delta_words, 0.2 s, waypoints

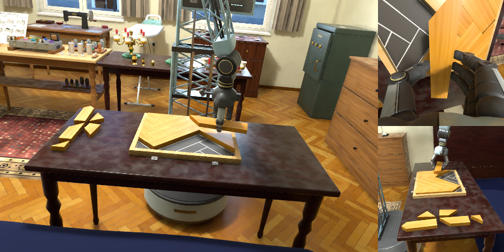R 180 512 1120, 4 98 19, 19 -19 96, 46, tips 0 -36 176, 30 34 178, 0 34 178, -30 34 178. Camera 612, 4 43 90, 100 -8 0

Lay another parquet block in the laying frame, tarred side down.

R left 35 down 3 near 14 tipaway 2 ccw 13 tipright 1 close 15t500514497i500492498m500492498r500492498
